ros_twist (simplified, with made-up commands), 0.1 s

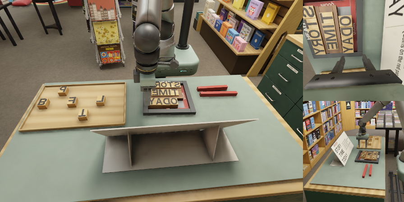R 447 -116 82, 0 0 -100, 100 -3 0, 54. Camera 896 -152 498, -71 8 -70, 10 100 2

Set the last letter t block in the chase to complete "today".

twist: {linear: {x: 0.033, y: -0.296, z: 0.001}, angular: {x: 0.02, y: 0.01, z: 0.12}}
gripper: {position: 0.054}
